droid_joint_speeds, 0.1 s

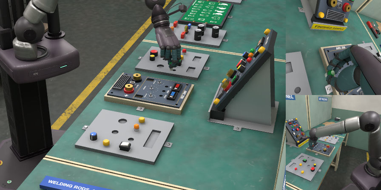R joints -68 33 -30 85 -19 44 67, 508 362 77, 0 0 -100, 99 -16 0, 8, tips 15 35 124, 24 58 125, 6 58 125, -10 41 58, -21 40 52. Torso joints 520. Base. Camera 1744 -599 870, -71 48 -51, 56 83 0

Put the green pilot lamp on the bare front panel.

[0.27, 0.34, -0.18, -0.42, 0.23, 0.52, 0.44, 1.00, 0.000, 0.000, 0.000, 0.000, 0.000, 0.000, 0.000, 0.000, 0.000, -0.005, 0.008, -0.010, 0.000, 0.000, 0.000, 0.000, 0.000, 0.000, 0.00]
